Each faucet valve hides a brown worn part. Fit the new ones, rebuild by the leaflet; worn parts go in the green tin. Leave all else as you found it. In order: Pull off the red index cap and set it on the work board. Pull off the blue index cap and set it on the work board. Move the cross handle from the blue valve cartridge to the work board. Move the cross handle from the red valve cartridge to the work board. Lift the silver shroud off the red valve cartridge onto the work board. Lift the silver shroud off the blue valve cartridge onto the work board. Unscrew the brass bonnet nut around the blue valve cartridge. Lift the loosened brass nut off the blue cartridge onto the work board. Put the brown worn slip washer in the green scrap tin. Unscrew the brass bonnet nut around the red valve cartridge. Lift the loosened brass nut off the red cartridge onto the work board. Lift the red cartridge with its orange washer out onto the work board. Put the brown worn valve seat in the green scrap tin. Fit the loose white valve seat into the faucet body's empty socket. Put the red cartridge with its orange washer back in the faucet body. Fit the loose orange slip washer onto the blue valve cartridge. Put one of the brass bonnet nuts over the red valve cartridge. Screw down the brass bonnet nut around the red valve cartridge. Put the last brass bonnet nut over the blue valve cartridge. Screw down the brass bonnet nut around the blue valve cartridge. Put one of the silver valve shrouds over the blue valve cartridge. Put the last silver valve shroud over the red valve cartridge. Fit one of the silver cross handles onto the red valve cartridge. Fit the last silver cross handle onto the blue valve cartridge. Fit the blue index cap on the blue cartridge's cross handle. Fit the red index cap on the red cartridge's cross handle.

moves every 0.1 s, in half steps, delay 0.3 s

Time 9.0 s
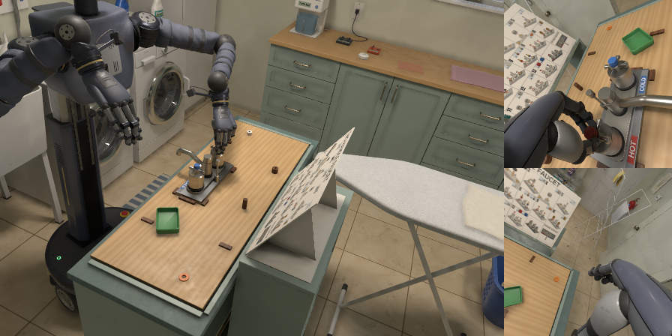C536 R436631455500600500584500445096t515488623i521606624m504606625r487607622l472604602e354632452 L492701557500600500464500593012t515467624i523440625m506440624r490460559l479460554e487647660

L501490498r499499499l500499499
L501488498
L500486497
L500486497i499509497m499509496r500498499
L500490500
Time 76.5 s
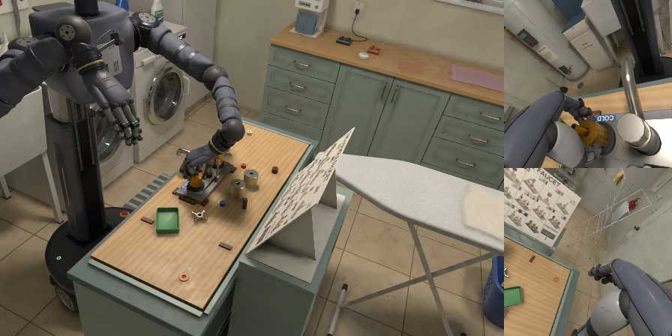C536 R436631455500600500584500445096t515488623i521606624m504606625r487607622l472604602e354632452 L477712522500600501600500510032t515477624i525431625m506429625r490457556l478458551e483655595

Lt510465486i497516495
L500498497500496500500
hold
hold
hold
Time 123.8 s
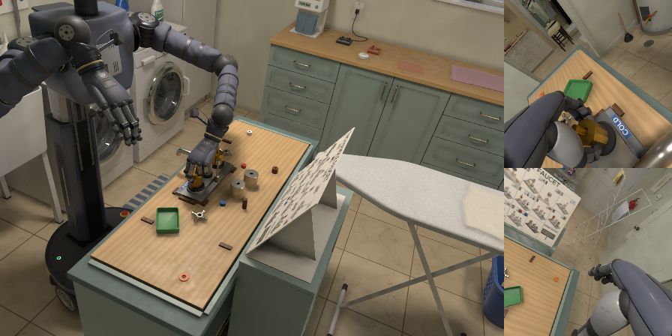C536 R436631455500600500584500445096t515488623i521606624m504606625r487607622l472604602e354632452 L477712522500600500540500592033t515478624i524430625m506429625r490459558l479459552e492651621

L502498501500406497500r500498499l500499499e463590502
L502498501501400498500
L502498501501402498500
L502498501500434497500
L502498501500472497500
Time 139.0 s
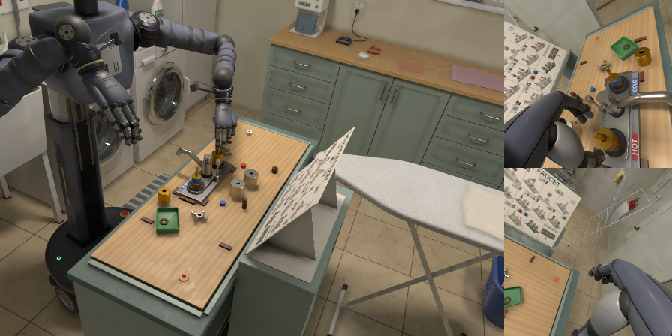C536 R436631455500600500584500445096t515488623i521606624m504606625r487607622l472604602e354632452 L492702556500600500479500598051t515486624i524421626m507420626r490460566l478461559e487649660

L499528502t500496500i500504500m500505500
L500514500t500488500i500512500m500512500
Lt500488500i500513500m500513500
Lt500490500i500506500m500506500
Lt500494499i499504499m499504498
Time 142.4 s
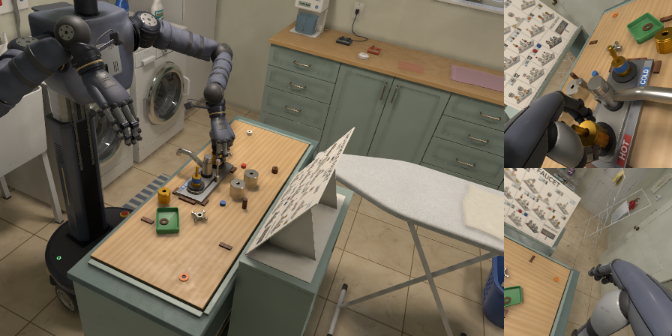C536 R436631455500600500584500445096t515488623i521606624m504606625r487607622l472604602e354632452 L492712556500600500455500589032t514478624i525432625m506430626r490457556l478458551e485656659

L503500502500494500500
hold
hold
Lt512469490i496515496
L503500502500496500500
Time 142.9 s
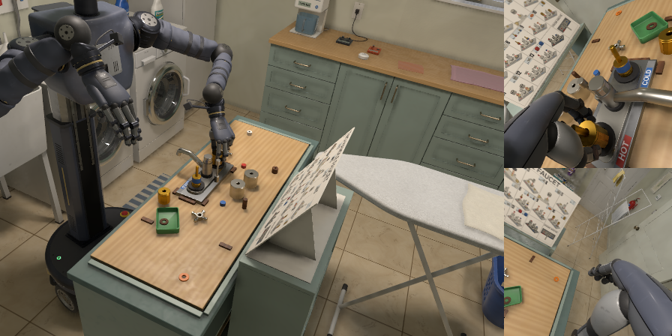C536 R436631455500600500584500445096t515488623i521606624m504606625r487607622l472604602e354632452 L492712556500600500452500588032t514478624i525432625m506430626r490457556l478458551e485657658

L503500502500494500500
hold
L503500502500494500500
hold
L503500502501494498500t512470490m500516494
hold
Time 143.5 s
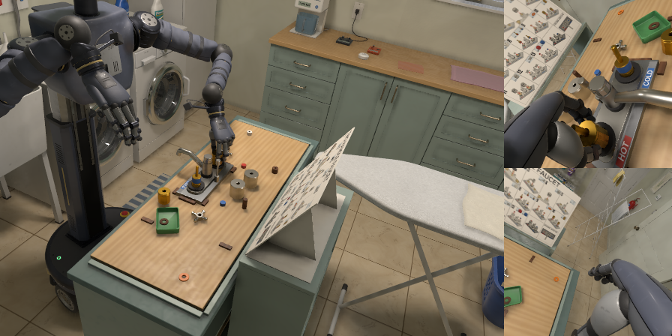C536 R436631455500600500584500445096t515488623i521606624m504606625r487607622l472604602e354632452 L492712556500600500451500587032t514478624i524432626m506430626r490457556l478458551e485657658

hold
L503500502500496500500
hold
hold
hold
L503502502500494500500
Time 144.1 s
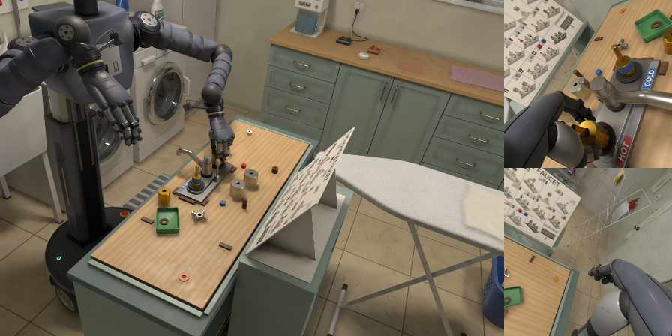C536 R436631455500600500584500445096t515488623i521606624m504606625r487607622l472604602e354632452 L492712556500600500449500586032t515478624i524431626m506430626r490457556l478458551e485657658

hold
hold
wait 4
L505500504502494501500
hold
hold
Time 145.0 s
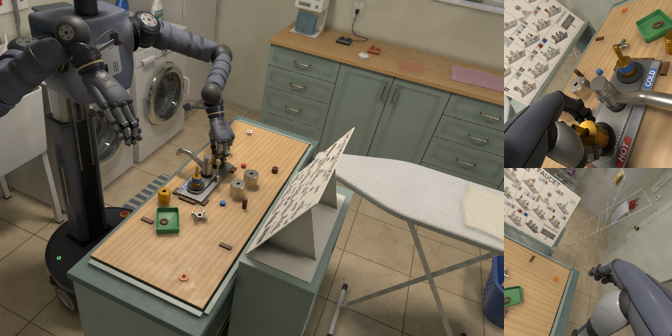C536 R436631455500600500584500445096t515488623i521606624m504606625r487607622l472604602e354632452 L492712556500600500448500586032t515478624i524432626m506430626r490457556l478458551e485657658

hold
hold
L505502504500494500500
hold
hold
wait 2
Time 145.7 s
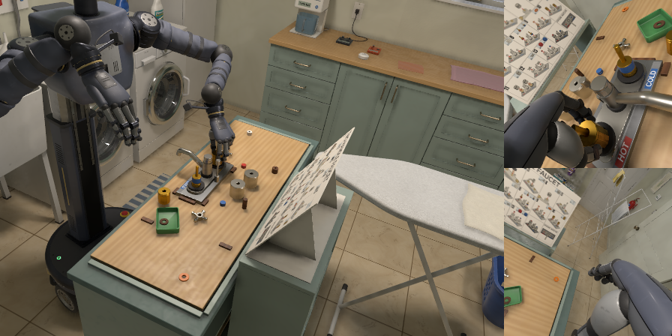C536 R435631455500600500584500445096t515488623i521606624m504606625r487607622l472604602e354632452 L492712556500600500447500585032t515478624i524431626m506430626r490457556l478458551e485657658

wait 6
L503500502501494498500
hold
L503502502500496500500
hold
hold
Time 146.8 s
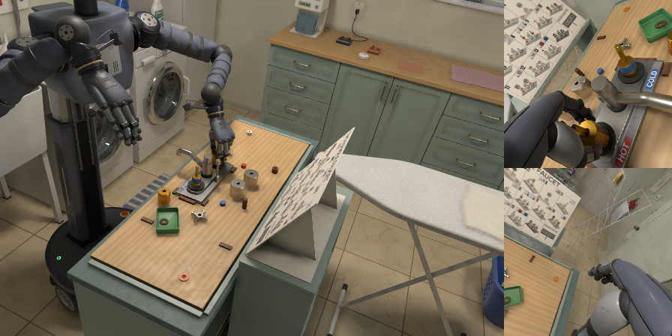C536 R436631455500600500584500445096t515488623i521606624m504606625r487607622l472604602e354632452 L492712556500600500446500584032t515478624i524431626m506430626r490457556l478458551e485658658

hold
hold
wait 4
L505500504500494500500
hold
hold
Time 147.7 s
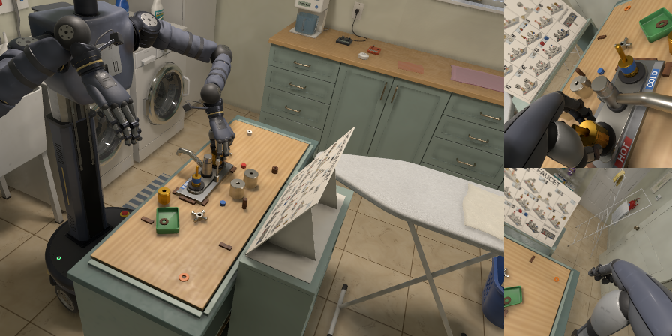C536 R436631455500600500584500445096t515488623i521606624m504606625r487607622l472604602e354632452 L492712556500600500446500584032t515478624i524431626m506430626r490457556l478458551e485658658

hold
hold
hold
L503502502500494500500i496517495
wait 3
L505500504503494500500
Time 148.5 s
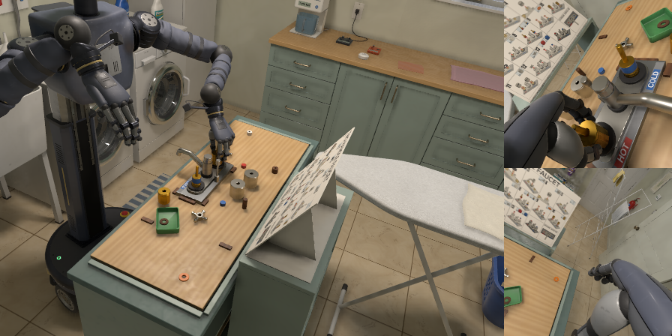C536 R436631455500600500584500445096t515488623i521606624m504606625r487607622l472604602e354632452 L492712556500600500445500583032t515478624i524431626m506430626r490457556l478458551e485658658

hold
L505502504500496500500
hold
hold
hold
hold
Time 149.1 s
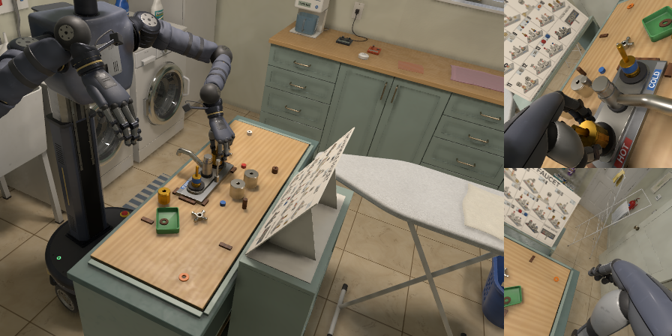C536 R435631455500600500584500445096t515488623i521606624m504606625r487607622l472604602e354632452 L492712556500600500444500583033t515478624i524431626m506430626r490457556l478458551e485658658

hold
hold
L505500504500494500500
hold
hold
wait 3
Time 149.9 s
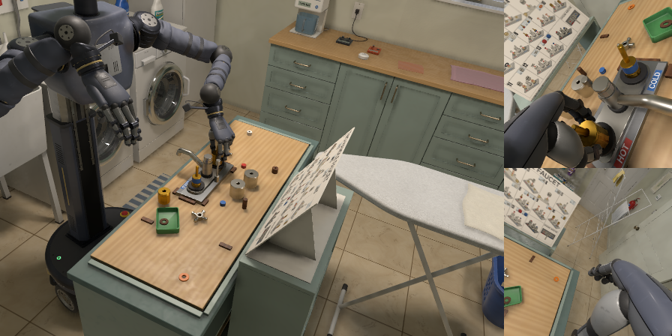C536 R436631455500600500584500445096t515488623i521606624m504606625r487607622l472604602e354632452 L492712556500600500443500582033t515478624i524431626m506430626r490457556l478458551e485658658

hold
L503502502501494498500
hold
hold
hold
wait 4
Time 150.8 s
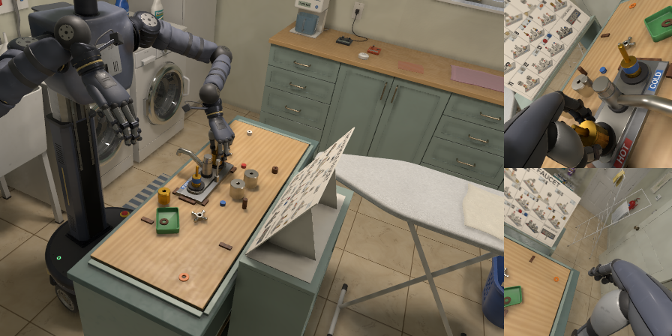C536 R436631455500600500584500445096t515488623i521606624m504606625r487607622l472604602e354632452 L492712556500600500443500582033t515478624i523431626m506430626r490457556l478458551e485658657

hold
hold
L504500505502494501500
hold
hold
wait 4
